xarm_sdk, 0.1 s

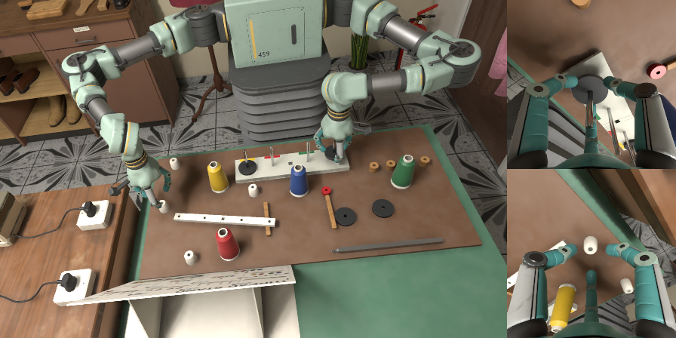R 453 -403 81, 0 0 -100, -97 -25 0, 50, tips 0 -33 147, 29 16 147, -28 16 147. L 353 134 60, 0 0 -100, 100 -1 0, 49, tips 0 29 146, 28 -16 146, -31 -19 147. Base. Camera 1073 -63 878, -64 -5 -76, 6 99 -12
right.set_servo_cartesian([453.0, -403.3, 80.8, 179.9, 0.0, -75.8])
right.set_gripper_position(298)
right.move_thumb(0.0, -33.1, 146.9)
right.move_index(28.6, 16.4, 146.5)
right.move_middle(-28.3, 16.1, 146.7)
left.set_servo_cartesian([353.2, 134.2, 60.5, 180.0, 0.0, 89.5])
left.set_gripper_position(293)
left.move_thumb(0.0, 29.0, 146.2)
left.move_index(28.1, -16.0, 146.2)
left.move_middle(-30.9, -18.5, 146.8)
base.move(0.0, 0.0, 0.0)

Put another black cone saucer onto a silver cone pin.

right.set_servo_cartesian([452.9, -403.5, 80.8, 179.9, 0.0, -75.8])
right.set_gripper_position(301)
right.move_thumb(0.0, -33.4, 147.0)
right.move_index(28.9, 16.5, 146.6)
right.move_middle(-28.5, 16.0, 146.6)
left.set_servo_cartesian([353.6, 134.2, 42.4, 179.9, 0.1, 89.5])
left.set_gripper_position(204)
left.move_thumb(0.0, 23.0, 144.3)
left.move_index(20.1, -13.0, 144.2)
left.move_middle(-21.9, -13.5, 143.8)
